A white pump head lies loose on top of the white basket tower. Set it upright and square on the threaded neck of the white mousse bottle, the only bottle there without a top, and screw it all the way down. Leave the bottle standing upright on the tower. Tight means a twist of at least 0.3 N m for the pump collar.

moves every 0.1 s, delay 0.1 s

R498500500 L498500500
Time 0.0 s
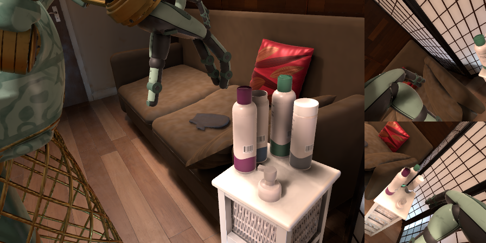C526 R499529335500600500589500546081t513490603i518589604m503590605e456458361 L504526435500600500411500454081t513510603i518411604m503411605e433476452

Re499499497
Re495497493
Rt500501500i500499500m500499500e492495491
R500501508t500509501i500491501m500491500 L495506500498500498500
R503505519t500511501i500487501m500488500e508506518 L491516498494499496500
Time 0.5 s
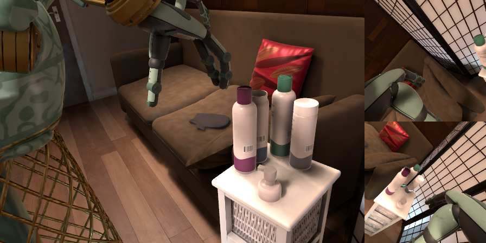C526 R499529335500600500589500546081t513490604i518588605m503589605e453457359 L503526434500600500411500454081t513510603i518411604m503411605e433477452

R507510530t500514501i500487501m500488500e512511530 L487526496489499493500
R510513539t500502500i500499500m500501500 L484534495484499490500
R513514544501501500500t500513500i500493500m500497500e502510526 L480540494480498487500
R517514545501504500500t500504500i500497500m500495500e502512526 L477543492476498486500e494527534
R519514543503510500500t500503500m500495500e501510520 L477544490474498485500e496549542
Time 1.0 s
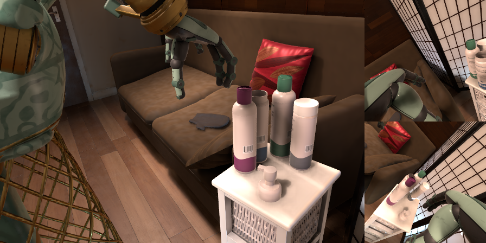C526 R506536354499600500589501545058t513506605i518574606m503579605e455461372 L496543431519594473413503451081t513510603i518411604m503411605e429479463

R521512538507521501500t500500499m500499500e499505510 L478544489473498484500e492570542
R521510532509530501500t500499500m500498500e499501503 L480543489472498483500
R520508526509532500500e501499498 L481541491473498483500
R518506522509532499500t500499500e506499492 L481540491474498483500
R518505520509531498500e510499489 L482540491476498484500
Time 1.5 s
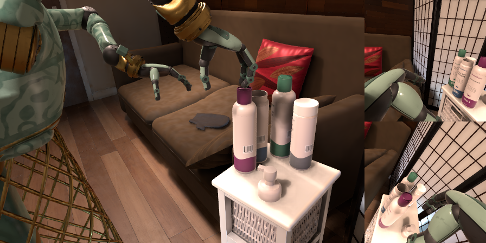C526 R518542374500599514600500494054t513506605i518573606m503573605e455463376 L486568424547555431416503445081t513510603i518411604m503410605e417525483

R517505519509529497500 L482541491478498486500
R517506518508527497500 L482540491479498487500
R517506518507526497500e518510499 L483538490481498488500
R516505517506523497500e516512504 L484535490484499490500
R514505516505520496500e513514510 L487529490488500492500
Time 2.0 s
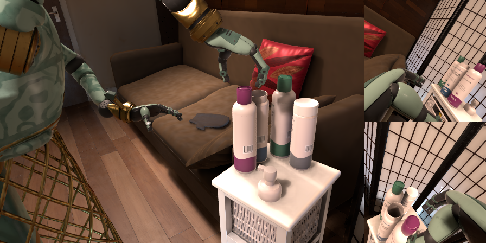C526 R527545384513596523586500450054t513506604i518573606m503573605e461465375 L478586420558517420419501441081t513510603i518411604m503410605e404549474

R512505514504516496500e511515511 L489522492490500494500
R510504513503512497500e510514510 L491517494493499496500
R507503509502508498500 L494512495496500498500
R502501504501504499500 L497506497498500499500
hold
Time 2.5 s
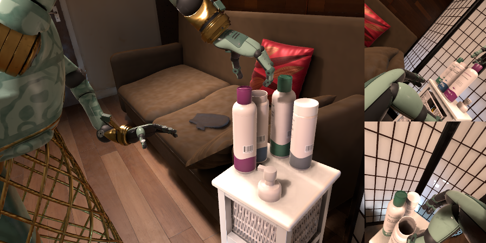C526 R534547391524594524571500430054t513506604i518573606m503573605e466471379 L474595416559500419419500441081t513510603i518411604m503410605e405558463

L499499500
hold
hold
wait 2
R498500498
hold
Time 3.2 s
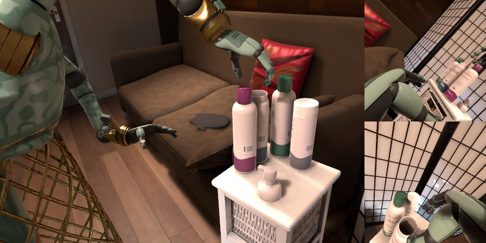C526 R534547391524594524571500430054t513506604i518573606m503573605e466472380 L474595417559500419419500441081t513510603i518411604m503410605e405558463

hold
hold
R500507500
R502515501
R502518502
R502518502
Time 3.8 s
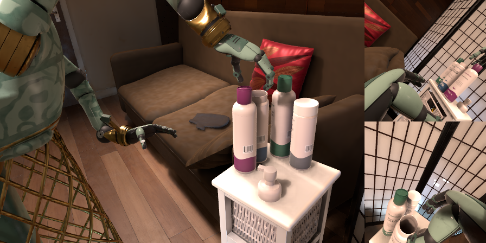C526 R534550391524594524571500430054t513506604i518573606m503573605e467474381 L474595417559500419419500441081t513510603i518411604m503410605e405558463

R502516502
R502513502
R502511502
R501508502
R499505501
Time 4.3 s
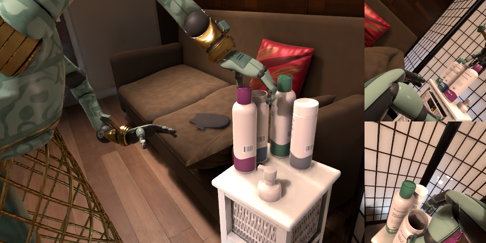C526 R536559393524594524571500430054t513506604i518573606m503573605e470481386 L474595417559500419419500441081t513510603i518411604m503410605e405558463

hold
hold
R499499498
Rt500505500i500497500m500496500
R499500499m500495500
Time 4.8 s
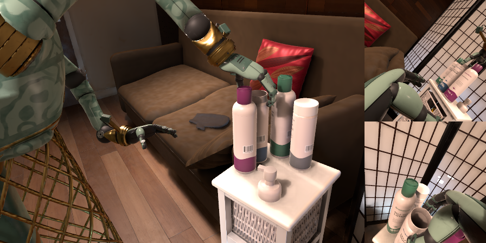C526 R536560393524594524571500430053t513507604i518572606m503572605e469481386 L474595417559500419419500441081t513510603i518411604m503410605e405558463

Rt500505500i500497500m500495500
Rt500505500i500496500m500495500
Rt500504500i500496500m500495500
Rt500504500i500496500m500495500
Rt500504500i500495500m500495500
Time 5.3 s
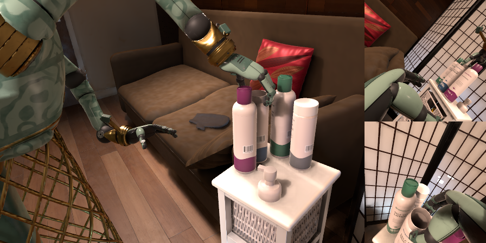C526 R536560393524594524571500430040t513513604i518567606m504565605e470482386 L474595417559500419419500441081t513510603i518411604m503410605e405558463

Rt500504500i500495500m500495500
Rt500499500i500494500m500499500
Rt500506499i500495499m500498499
Rt501515497i500492498m500496498
Rt502523495i500489497m500494498
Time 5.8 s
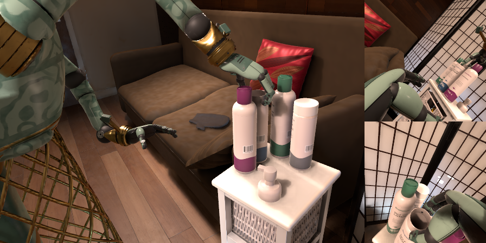C526 R536560393524594524571500430036t513514604i518563606m504562605e469482386 L474595417559500419419500441081t513510603i518411604m503410605e405558463

Rt502521495
Rt502521495i499487497m500492498
Rm500491498
hold
hold
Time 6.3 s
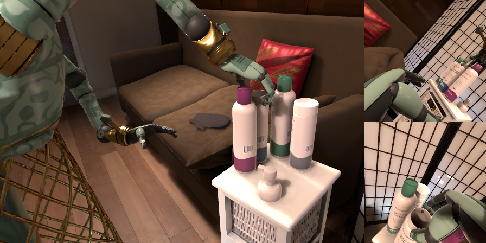C526 R536560393524594524571500430034t513516604i518563605m503562605e469482386 L474595417559500419419500441081t513510603i518411604m503410605e405558463

Re507500493
Re512498485
Re515499480
Re517500476
Re518503474
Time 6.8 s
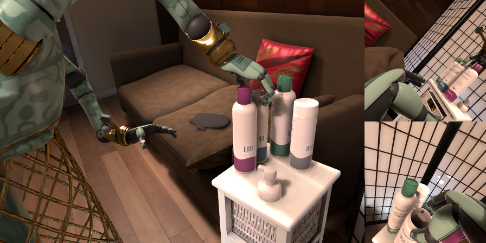C526 R536560393524594524571499430034t513516604i517563605m503562605e473480381 L474595417559500419419500441081t513510603i518411604m503410605e405558463

Re518506473
Re518509473
Re518512473
Re517516474
Re515519476
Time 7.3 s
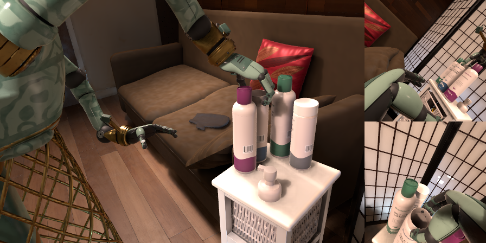C526 R536560393524594524571499430033t513516604i517563605m503561605e482483366 L474595417559500419419500441081t513510603i518411604m503410605e405558463

Re513521478
Re512523480
Re510524482
Re508525484
Re507527488
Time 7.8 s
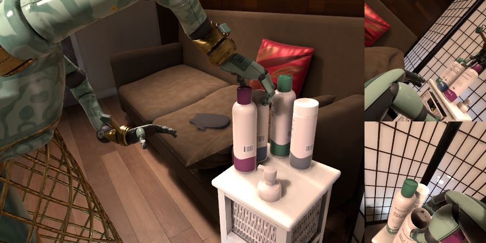C526 R536560393524594524571500430033t513516604i517563605m503561605e489496352 L474595416559500419419500441081t513510603i518411604m503410605e405558463

R498499500
R498497500
R498495501
R497495502
R492495507
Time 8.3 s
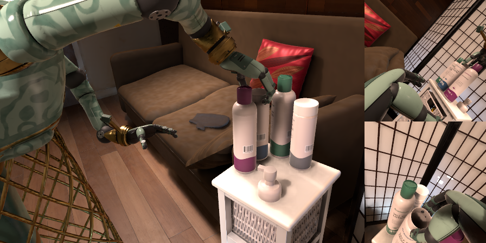C526 R536559393524594524571500430033t513516604i517563605m503561605e490499350 L474595416559500419419500441081t513510603i518411604m503410605e405558463

R486496513
R480498519501495500500t500520495
R475501523500489500500e500502509
R470511521500481500500e501506502
R466521516500473500500e502509494
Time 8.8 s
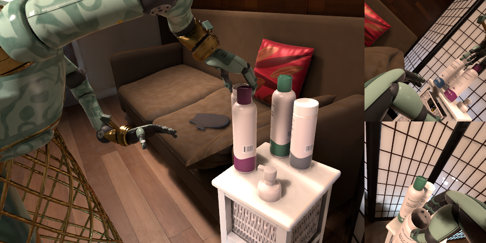C526 R527559402521594527579499439033t512516604i517563605m503561605e490498353 L474595416559500419419500441081t513510603i518411604m503410605e405558463

R464524509500468500500
R464524503500466501500
R464521499500466501500
R465518497501467501500
R466516495500470501500
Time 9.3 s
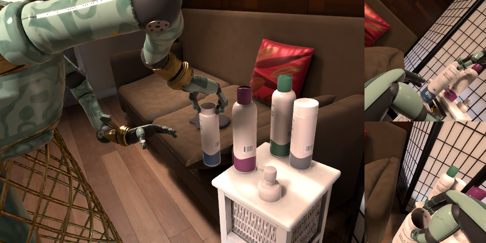C526 R505572406500594534600500502033t512516604i517563605m503561605e490503343 L474595416559500419419500441081t513510603i518411604m503410605e405558463

R468514494500473500500
R470512494500476500500
R472511495500479501500e496513484
R475510496500483501500t503520495e494523479 Le501501500
R478508496500486500500e491529477
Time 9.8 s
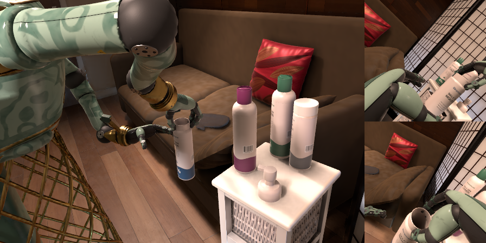C526 R489579403485594531590500544033t512516604i517563605m503561605e488511332 L474595416559500419419500441081t513510603i518411604m503410605e405558463

R482507497500490500500e490528481
R486505497500493500500e491521487
R492503498e495511493
hold
hold
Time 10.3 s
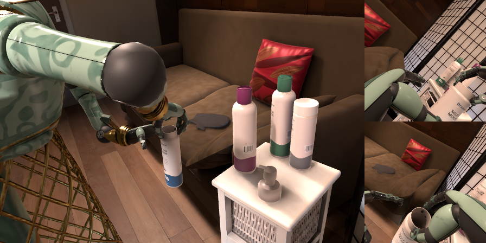C526 R484581401482594529584500554033t513516604i517563605m503561605e484520326 L474595416559500419419500441081t513510603i518411604m503410605e405558463

hold
hold
hold
hold
R498499501
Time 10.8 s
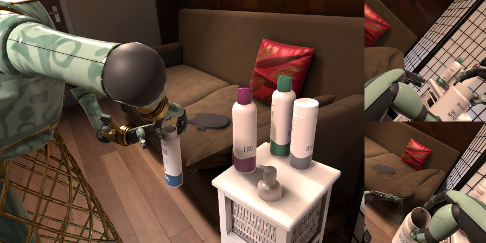C526 R484581401482594529585500553033t513516604i517563605m503561605e484520326 L474595416559500419419500441081t513510603i518411604m503410605e405558463

hold
hold
hold
L505499490t500495501i500505501m500505500
L511498480501500501500
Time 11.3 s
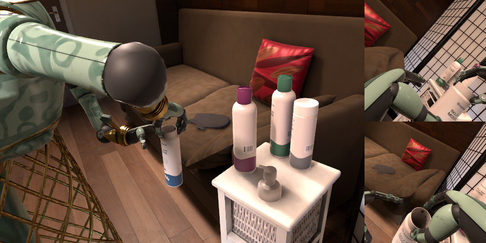C526 R484581402482594529585500553033t513516604i517563605m503561605e484520326 L475595415559500419419500441081t513510604i518412605m503411605e406558462

L515498476502500502500i500506501m500505500
L516498475t500494500i500505500m500505500
L515499476501500501500t500494500i500505500m500505500
L513500479501500501500i500504500m500505500
L511500483t500495500i500504500m500505500
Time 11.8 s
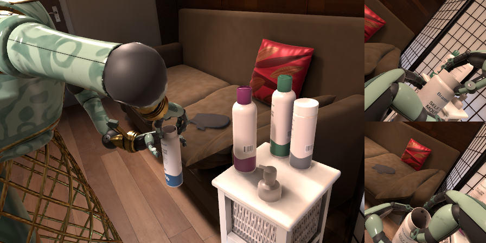C526 R484581402482594529585500553033t513516604i517563605m503561605e484520326 L483595402559503419419499441068t513501604i518421605m504419605e411560455

L510500486t500494500i500504500m500505500
Rt501520495 L508500488t500494500i500504500m500505500
L506500491t500495500i500504500m500505500
L503500495t500495500i500504500m500505500
Lt500495500i500504500m500505500
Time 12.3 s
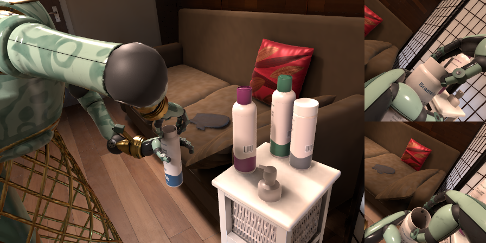C526 R484581402482594529585500553033t513516604i517563605m503561605e484520326 L488595396559503419419500441055t513494604i518426605m504426605e415561447

Lt500495500i500505500m500505500
Lt500495500i500505500m500505500
Lt500501500i500505500m500505500
Lt500502500i500505500m500505500
Li500505500m500505500
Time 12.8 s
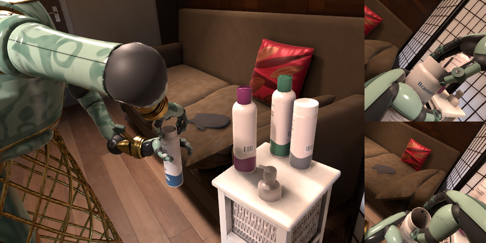C526 R484581402482594529585500553033t513516604i517563605m503561605e484520326 L488595395559504419419499441043t513490604i517434605m504434605e416561446

Li500505500m500505500
Li500505500m500505500
Li500501500m500505500
Li500499500m500505500
Lm500505500
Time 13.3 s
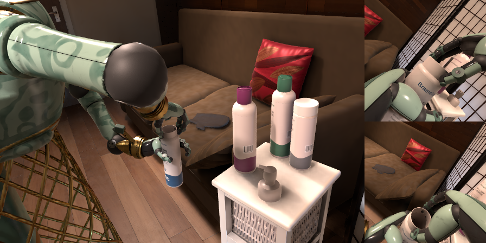C526 R484581402482594529585500553033t513516604i517563605m503561605e484520326 L488595395559504419419499441038t513491604i517438605m504442605e416561446

Lm500505500
Lm500505500
Lm500505500
Lm500505500
Lm500505500
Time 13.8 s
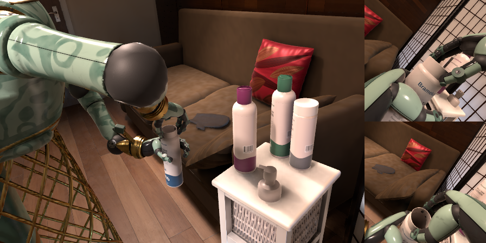C526 R484581402482594529585500553033t513516604i517563605m503561605e484520326 L488595395559504419419499441035t513491604i518437605m504449605e416561446

Lm500505500
Lm500505500
Lm500505500
L498499500t500492500i500504499m500502499
L497499501t501479497i500512497m500504497
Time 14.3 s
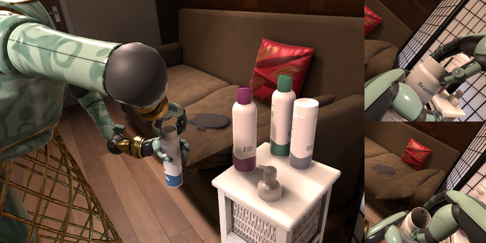C526 R484581402482594529585500553033t513516604i517563605m503561605e484520326 L488595395559504419419499441031t513490604i517438605m504456606e416561446

Lt502468492i500520495m500508495
Lt502470490i499519494m500510494
Lt502477492i499517495m501513494
Lt501481493m502512495
Rt500511498i500493499m501496499 Lt501481494i500511497m502509497
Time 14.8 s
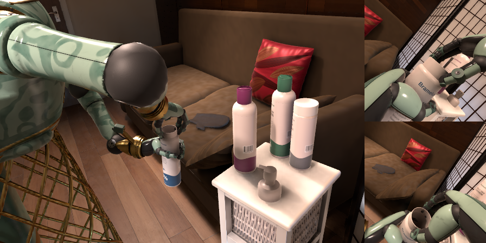C526 R484581402481594529585500553033t513516604i517563605m503561605e484520326 L488595396559504419419500441004t514474602i517452602m503463601e415561447

Rt499500500i501500500m500501500 Lt501479492
R499498500t500499500i500502500m500502500
R499497500t500498500i500503500m500503500
R501492498t500497500i499504500m500504500
R503483494500499500500t500493500i500508500m500509500
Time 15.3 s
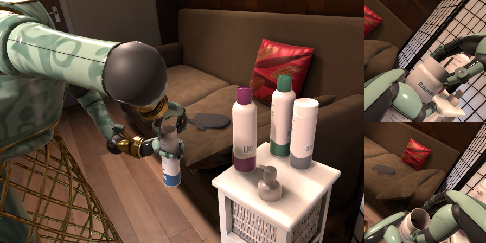C526 R484580401482594529585500553038t513513604i518565605m503563605e484520326 L488595396559503419419499441004t513474601i517453602m504462602e415561446

R505481485499498499500t500486500i500512500m500514500
R508486472497496498500t500489500
R512493459496493497500t500494500
R515499450495491496500
R520503448493490495500
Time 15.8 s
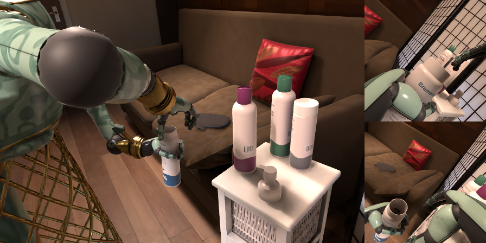C526 R490574383483596522579500561064t512501605i518577605m503577605e470512308 L488595395559503419419500441004t513474601i517453602m504462602e415561446

R527505450492489494500 L499499500
R536505458492488493500 L500499500499500499500
R545505469493488493500
R550505481493489493500 L500500501499500499500
R550504491494490493500
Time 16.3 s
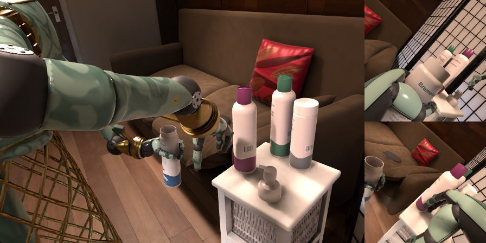C526 R509576363490599509566500575064t512501605i518577605m503577605e464513303 L488595395559502419419500441004t513474601i517453602m504462602e416561446

R546503497495492494500 L499499500500500499500
R540503500495493495500 L498499499499500499500
R533505501496494495500 L498499499499500499500
R525508501498496496500 L499499500499500499500
R516512501499498498500 L499499500
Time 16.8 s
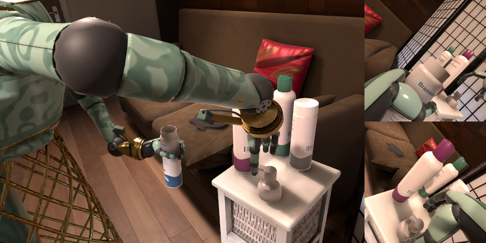C526 R533579361499600501555500583064t512501605i518577605m503577605e478511315 L488595395559499419419500441004t513474601i517453602m504462602e416561444

R505515502499499499500
R499513502
hold
hold
Lt500478492
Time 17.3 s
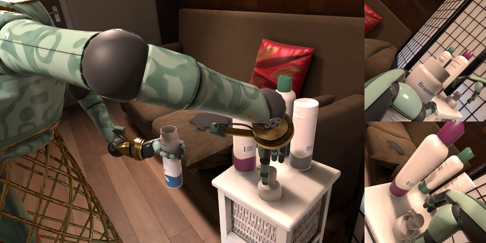C526 R536585361500600500554500584064t512501605i518577605m503577605e481515320 L488595395559499419419500441004t513474601i517453602m504462602e416561444

hold
hold
hold
R497498501
hold
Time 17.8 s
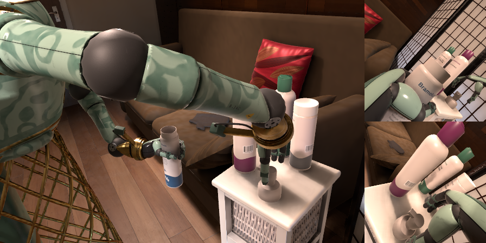C526 R536585361500600500554500584064t512501605i518577605m503577605e481515320 L488595395559499419419500441004t512474601i517453602m504462602e416561444

hold
hold
R498507501
R497516501
R497520501
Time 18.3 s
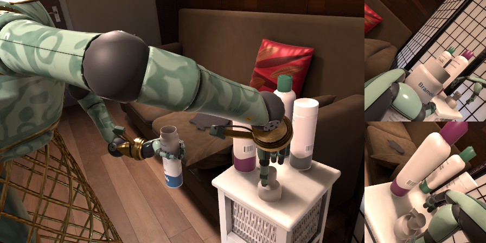C526 R535588361499600500554500584064t512501605i518577605m503577605e482517321 L488595395559499419419500441004t512474601i517453602m504462602e416561444

R498520501
R498518500
R498515501
R498512501
R497509501
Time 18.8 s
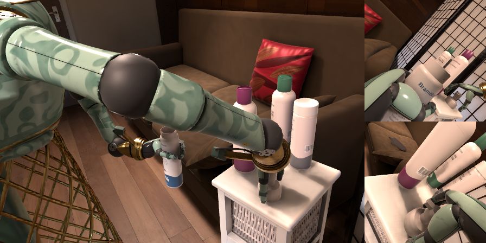C526 R536598361499600500554500584064t512501605i518577605m503577605e483523325 L488595395559499419419500441004t512474601i517453602m504462602e416561444

R497504501
R498500500
hold
hold
hold
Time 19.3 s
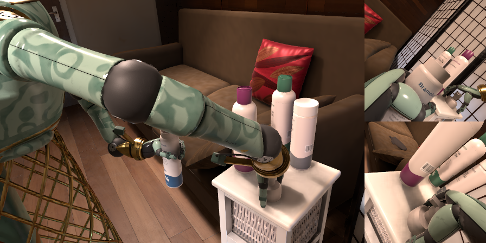C526 R535599361500600500554500584064t512501605i518577605m503577605e483524325 L488595395559499419419500441004t512474601i517453602m504462602e416561444

hold
Rt500504500i500495500m500495500
hold
Rt500504500m500495500
Rt500504500i500495500m500495500
Rt500504500i500495500m500495500
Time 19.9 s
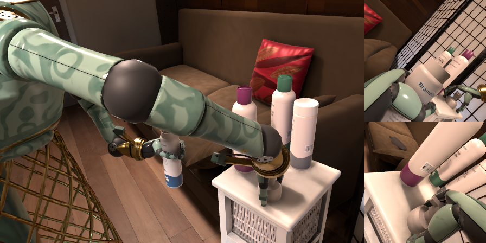C526 R535599361500600500554500584056t513504605i517573605m503573605e483524325 L488595395559499419419500441004t512474601i517453602m504462602e416561444

Rt500504500m500495500
Rt500504500i500495500m500495500
Rt500504500i500495500m500495500
Rt500504500i500495500m500495500
Rt500499500i501500500m500495500 Lt503478492i500509497m501507497
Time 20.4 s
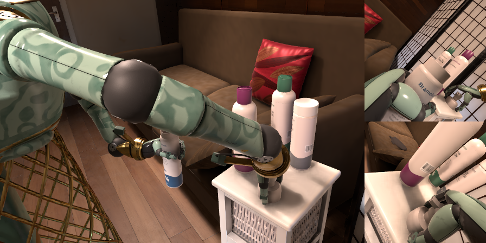C526 R535599361500600500554500584044t513509605i517566605m503565606e483524325 L488595395559499419419500441004t512474601i517453602m504462602e416561444

Rt500505500i500497500m500499500
Rt501515498i500491498m500497498
Rt502525496i499485497m500494498
Rt502526495i499485497m500492498
Rt502526494i499483496m501490498
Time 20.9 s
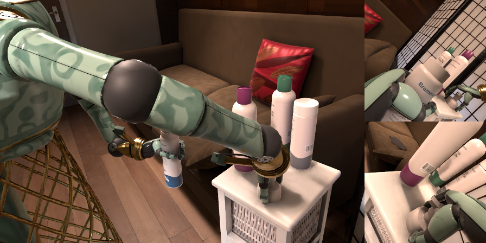C526 R535599361500600500554500584041t513511605i518564605m503564605e483524325 L488595395559499419419500441004t513474601i517453602m503462603e416561444

hold
hold
R498488501500499499500t501525494
R495479501500497499500
R483477499500489500500
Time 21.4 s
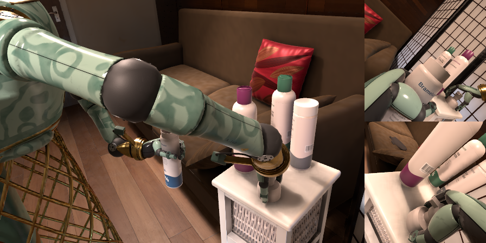C526 R536597361500600500553500585040t513512605i517564605m503563605e483523325 L488595395559499419419500441004t513474601i517453602m503462603e416561444

R471478499500480501500
R462481503500471500500e491495485
R457484509500464500500e493498490
R459486516500461501500 Lt501478492m501508495
R464486523500460501500
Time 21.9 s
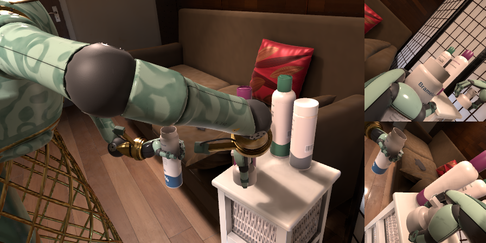C526 R518586363501600500507500600040t513512604i517564605m503563605e478517316 L488595395559499419419500441004t513474601i517453602m503462603e416561444

R468486527500459500500
R470487528500459501500
R471487528500460501500
R472487529500460500500
R473487529500461500500
